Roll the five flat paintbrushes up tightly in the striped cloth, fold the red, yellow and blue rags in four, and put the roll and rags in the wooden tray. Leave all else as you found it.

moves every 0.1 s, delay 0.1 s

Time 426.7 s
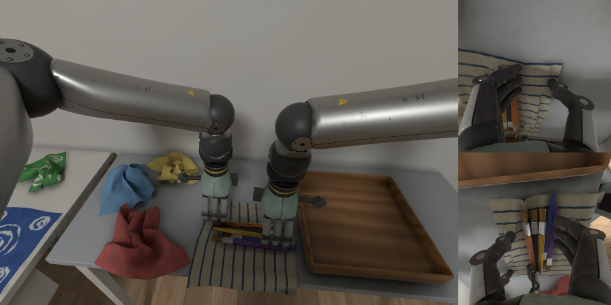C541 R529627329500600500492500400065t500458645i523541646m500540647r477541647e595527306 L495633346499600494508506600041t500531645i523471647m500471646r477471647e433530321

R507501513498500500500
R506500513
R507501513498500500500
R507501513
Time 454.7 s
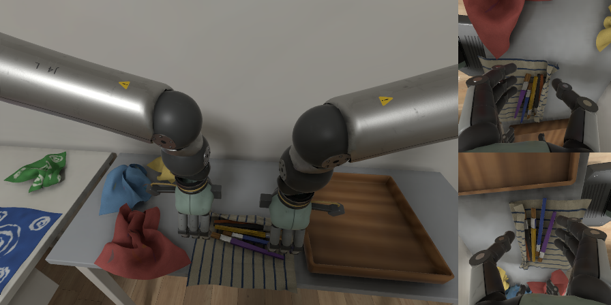C541 R531617321501599515492515401069t500456645i523543647m500543647r477542647e595511297 L485615328501599514508486599059t500539645i523462647m500462647r477462647e418515311

R494491497492500500500 L488491503492500501500e493497495
R495492497494500500500 L489492502493499501500
R497494497496500501500 L493494501496499501500
R498496498497500501500 L496496499498500501500
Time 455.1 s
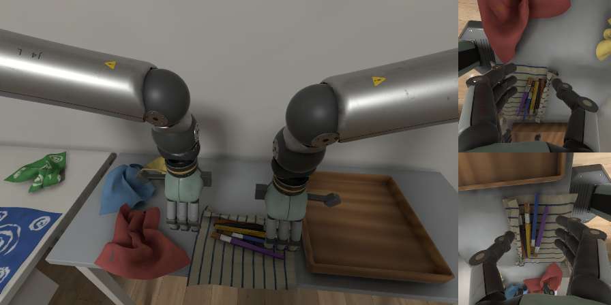C541 R529613320501600503492503400069t500456645i523543647m500543647r477543647e594510297 L480611329500600502508498600059t500539645i523462647m500462647r477462647e414513308

L498498499
L499499500499500500500
hold
hold
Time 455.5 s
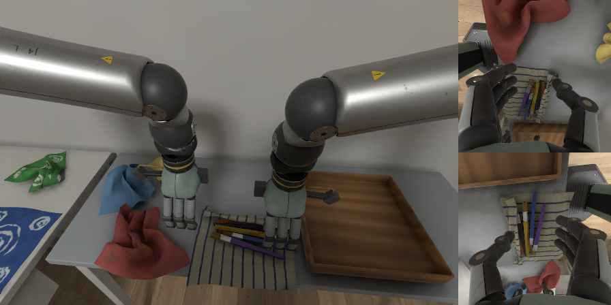C541 R528612319500600500492500400069t500456645i523543647m500543647r477543647e594510297 L479611330499600500508500600059t500539645i523462647m500462647r477462647e413513308

R501500499 L501500499t500498500i500502500m500502500r500502500
R502501500 L502501501t500495500i500505500m500505500r500505500
R504502502499500500500 L504504505t500491500i500509500m500509500r500509500
R506503504498500500500 L505506507t500489500i500511500m500511500r500511500
